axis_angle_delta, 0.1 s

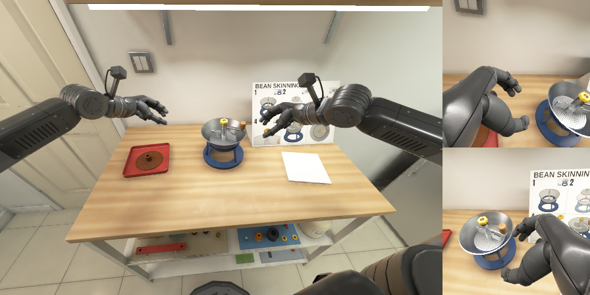R 444 -317 242, 28 58 -77, 90 -44 0, 60, tips 15 9 124, 24 84 125, 6 84 125, -10 40 66, -21 39 59. L 614 -10 243, -6 -71 -71, -100 9 0, 44, tips 15 -17 124, 24 -76 125, 7 -76 125, -10 -40 66, -22 -39 60. Base. Head -20 41. Camera 83 -30 553, 69 -25 -68, -34 -94 1

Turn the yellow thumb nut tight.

done
